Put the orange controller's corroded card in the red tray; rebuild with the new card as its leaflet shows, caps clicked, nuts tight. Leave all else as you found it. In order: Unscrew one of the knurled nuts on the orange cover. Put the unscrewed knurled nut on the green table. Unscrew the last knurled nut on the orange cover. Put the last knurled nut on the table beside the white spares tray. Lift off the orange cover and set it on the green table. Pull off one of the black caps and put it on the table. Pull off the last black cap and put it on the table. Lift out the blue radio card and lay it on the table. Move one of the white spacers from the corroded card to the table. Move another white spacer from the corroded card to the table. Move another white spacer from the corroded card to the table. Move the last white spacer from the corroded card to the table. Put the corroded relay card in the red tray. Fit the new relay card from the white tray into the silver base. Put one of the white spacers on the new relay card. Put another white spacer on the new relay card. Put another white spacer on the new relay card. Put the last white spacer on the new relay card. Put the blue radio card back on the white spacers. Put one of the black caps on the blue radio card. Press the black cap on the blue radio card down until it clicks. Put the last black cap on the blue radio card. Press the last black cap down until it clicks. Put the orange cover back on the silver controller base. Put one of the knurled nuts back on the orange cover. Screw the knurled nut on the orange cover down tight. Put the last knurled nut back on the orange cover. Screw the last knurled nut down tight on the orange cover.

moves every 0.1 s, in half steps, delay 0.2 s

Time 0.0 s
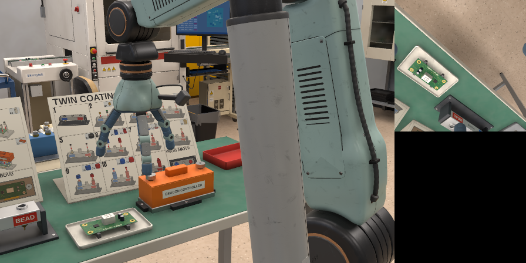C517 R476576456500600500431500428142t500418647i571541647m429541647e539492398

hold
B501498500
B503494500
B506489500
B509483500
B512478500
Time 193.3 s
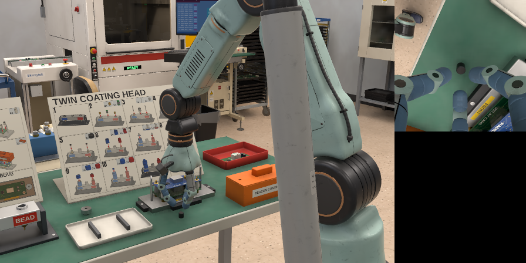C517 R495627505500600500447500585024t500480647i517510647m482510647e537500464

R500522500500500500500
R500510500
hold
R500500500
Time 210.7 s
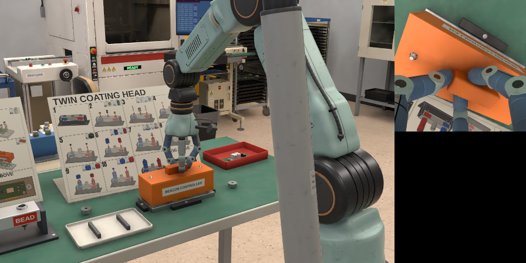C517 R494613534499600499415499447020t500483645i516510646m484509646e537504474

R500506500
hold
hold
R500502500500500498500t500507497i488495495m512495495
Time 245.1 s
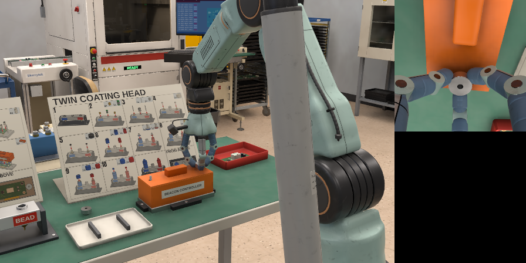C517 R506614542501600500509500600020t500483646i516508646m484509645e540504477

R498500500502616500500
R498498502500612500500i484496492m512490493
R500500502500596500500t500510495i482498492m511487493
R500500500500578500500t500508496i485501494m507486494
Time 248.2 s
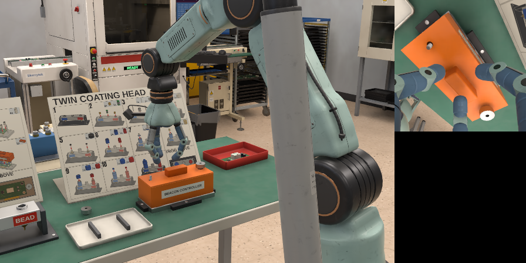C517 R477606529501600500542499591040t500472646i524514647m476514646e530506472

R418524466500418502500
R420528464500416500500
R420530464500416500500
R420532466498418502500
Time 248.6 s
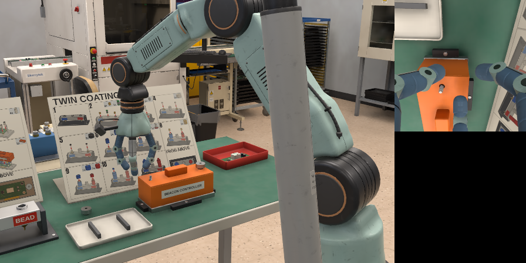C517 R460611521501600500480500598040t500472646i524514647m476514646e520512473

R422534466498420502500
R426536468500422502500
R436538472500432502500
R448538476500446502500
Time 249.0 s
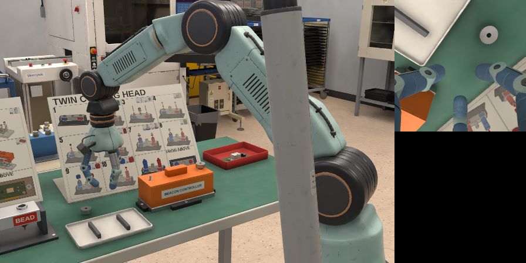C517 R442618513501600500426501568040t500472646i524514647m476514646e509521473

R472524488500472502500
R492508496
hold
R502500500500500500500
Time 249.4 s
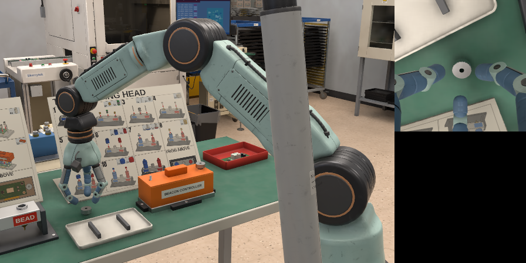C517 R433624509500600500409500541040t500472646i524514647m476514646e504526472

R500504500
R500522500
R500540500
R500540500
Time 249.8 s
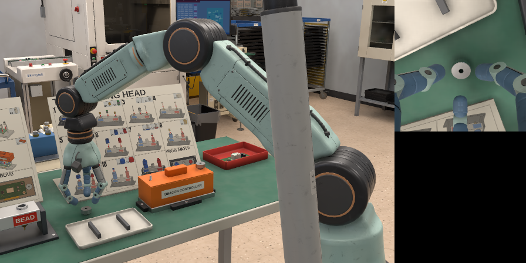C517 R433625509500600500409500541040t500472646i524514647m476514646e503526473

R500526500
hold
R500504500
hold
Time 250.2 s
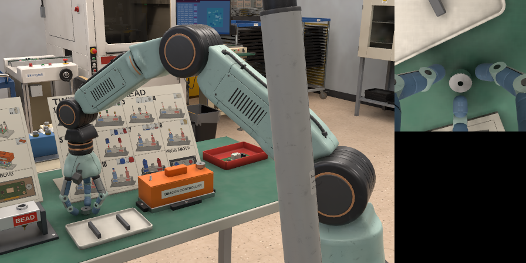C517 R433632509500600500409500541040t500472646i524514647m476514646e502529474

R500500500
Rt500506500i494497500m505497500
Rt500503500i498499500m501499500
Rt500505498i492496497m507496497
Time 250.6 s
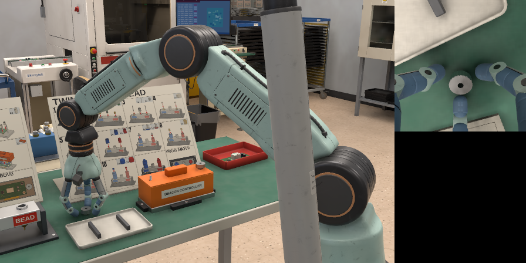C517 R433632509500600500409500541038t500473647i524513647m476514646e502529474

Rt500505500i495497500m504498500
Rt500504501
Ri498499501
Rt500504500i497498500m503498500
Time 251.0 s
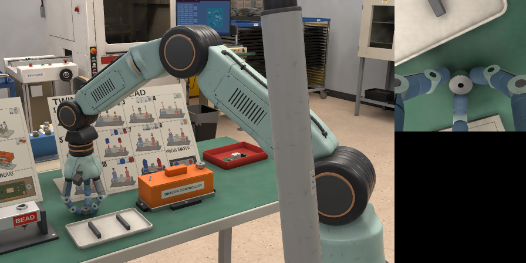C517 R433632509500600500409500541025t500480646i517510647m481511646e502529474

Rt500501500i499499500m502499500
Rt500505498i494497497m505497498
Rt500508496i490494494m509495495
Rt500509495i488493493m511494494
R500490500t500508496i489494495
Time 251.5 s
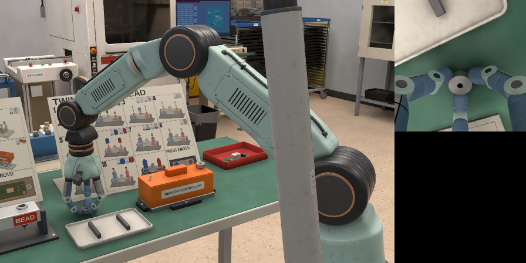C517 R433632509500600500409500541021t500482646i516509646m483510646e502529474

R504478502500492500500
R520460506500462500500
R538446512500430500500
R550446514500410500500t500508497i488494494m511494495
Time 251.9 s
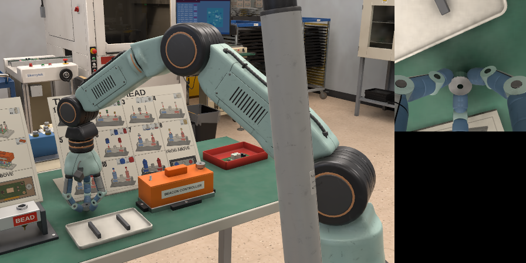C517 R435628510500600500404500529020t500482646i515509646m483510646e504526473

R554456514500402498500t500509496i487493493m512493494
R554464516500400498500t500511495i485492492m514492493
R556466518498398498500m515492492
R556468516498400498500
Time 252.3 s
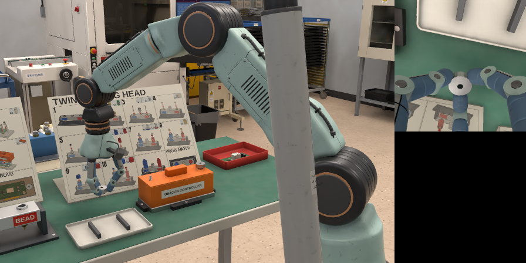C517 R447618513500600501409500459020t500482646i515509646m483510646e514516472

R554470516500400500500
R554470516500398500500
R554472516500398498500
R554474516500398498500
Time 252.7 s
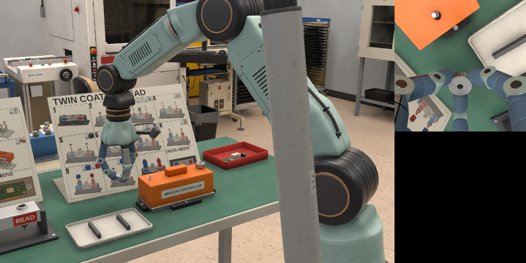C517 R459611517499600500462500407020t500483646i515509646m483510646e523509471

R554476516500400498500
R554480516500400500500
R550486514500408500500
R530492508500442498500
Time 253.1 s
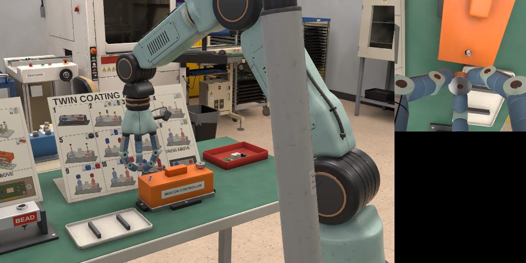C517 R471606520499600500537500407020t500483646i515509646m483510646e530505469

hold
Rt500509496i487493493m512493494
Rt500507497i489495495m510495495
R500502500
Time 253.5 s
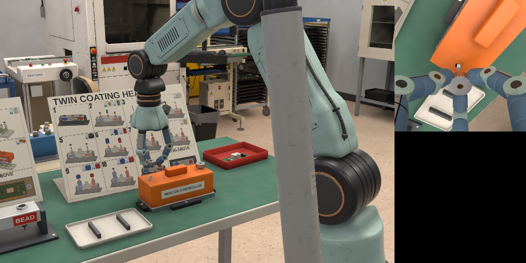C517 R474605521500600500559500419020t500483646i515509646m483510646e532503468

R500514502
R498526502
R498532500
R500532500
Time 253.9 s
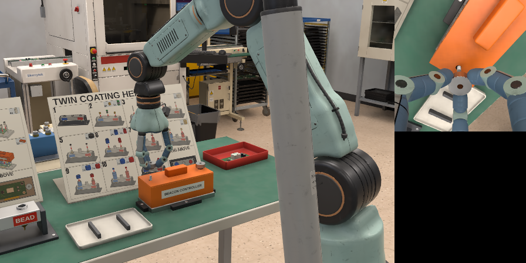C517 R474608522500600500559500419020t500482646i515509646m483510646e531504469

R500526500500500502500
R500516500
R500508500i490494495
Rt500508497i489493495m512494495
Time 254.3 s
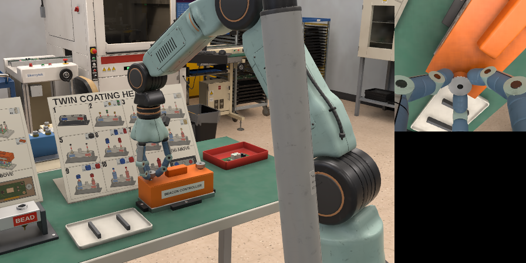C517 R474613521500600500559500419020t500483646i515509646m483510646e530506471

Rt500509496i488492493m513493494
Rt500510495i486492492m515492492
Rt500511495i485491492m516492492
R500502500500508500500
R500502500500524500500
R500502500500562500500
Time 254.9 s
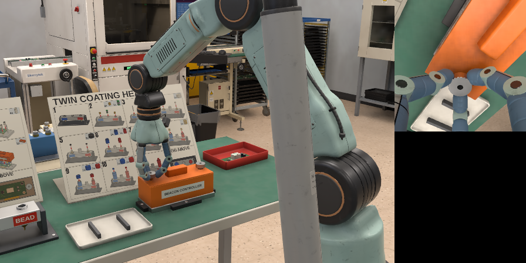C517 R474613521499600500557500418020t500483646i515508646m483510645e529506471

R502502500500600500500
R502502502500616500500
R500502502500620498500
R500502500500620498500i484493491m515491492
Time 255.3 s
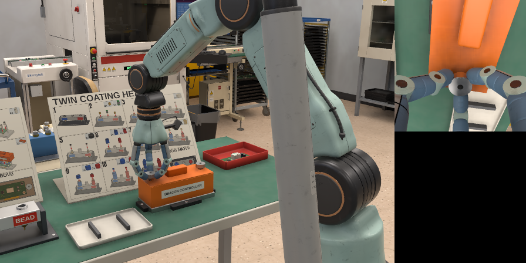C517 R474613521499600500497500400020t500483646i515508646m484510645e530506471

R500504500500620500500
R500504502500620500500
R500502502500622500500
R500502502502620500500
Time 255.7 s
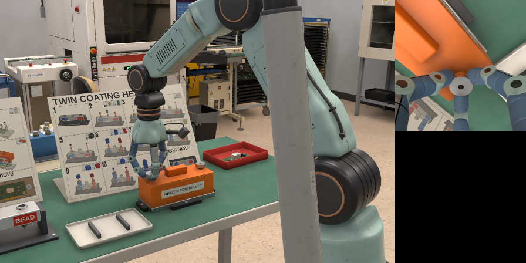C517 R474613521500600500420500440020t500484645i516508646m484511645e529506471

R500502502502620500500t500510496m513490493
R500502502500620500500i482494491
R500502502500620500500
R500504502500620500500
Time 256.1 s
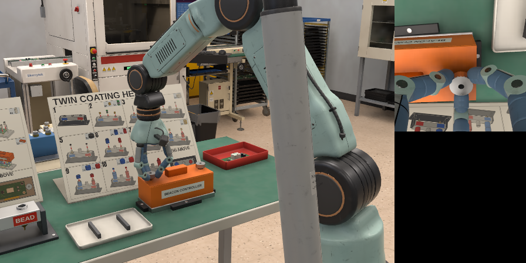C517 R474613521500600500403500525020t500483646i516508646m485510645e529506471

R500504504500620500500
R502502504500620500500
R502502504500622500500
R502504502502620500500
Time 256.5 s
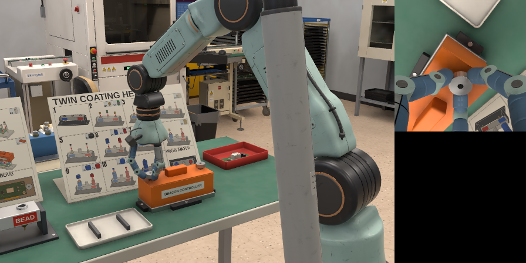C517 R474613521500600500460500591020t500483646i516508646m484509645e529506471

R502504502502622500500
R502502502500622500500
R502504504500620500500
R502504502500620500500
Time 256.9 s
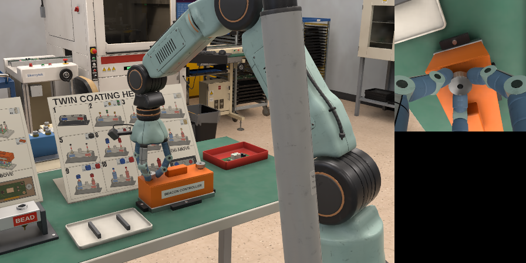C517 R474613521500600500547500588020t500482646i516508646m484509645e529506471

R502502502500620500500
R502504502500620498500
R502504502500620498500
R502504500502620500500t500512494i484495492m515493492
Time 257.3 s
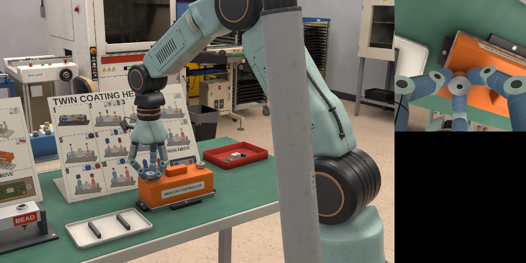C517 R474613521500600500598500518020t500482646i515508645m483508645e529506471

R502504500502612500500
R502502500500570500500
hold
R502504500500506498500
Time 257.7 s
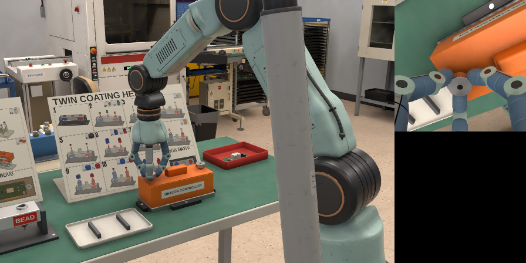C517 R474614522499600500585501447020t500483646i515509645m483509646e530506471

hold
hold
R502502500500492500500t500508497i488495495m512495495
R502502500500478500500t500503499i496498499m504498499
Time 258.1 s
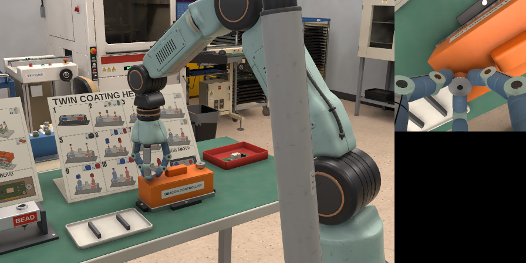C517 R474614522500600500584500445020t500483646i514509645m483509645e529506471

R502504500498440500500t500499500i501500500m499500500
R502504500498402500500t500497500i503501500m498502500
R502502500500384500500m498502500
R500500500500380500500
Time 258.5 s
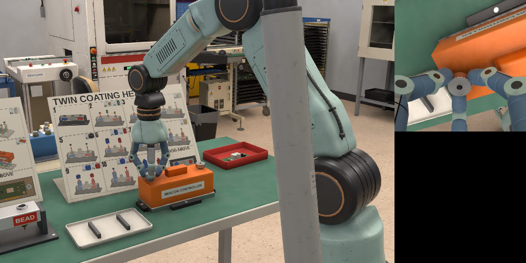C517 R474614522500600500599500485024t500480646i515510646m481510646e529506471

R500500500500380500500t500500499m501500500
R500500500500380500500
R500500500500382500500m501499500
R500498500500380500500
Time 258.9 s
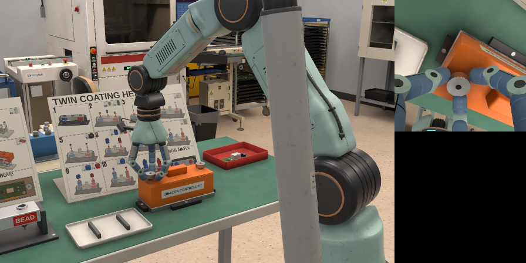C517 R474614522500600500573500568026t500478646i517511646m481511646e529506471

R500500500500382500500
R500500500498380500500
R500500500498382500500
R500500500500382500500
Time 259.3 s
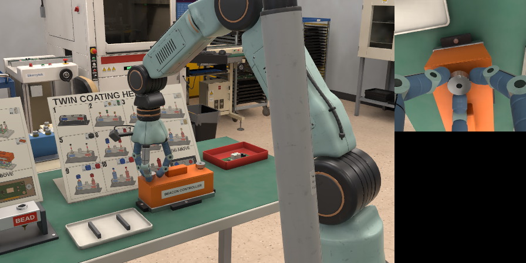C517 R474614521500600500491500600026t500478646i517511646m481510646e529506471

R500500500500382500500
R500498500500382500500
R500498500500380500500
R502500500500382500500i500500499
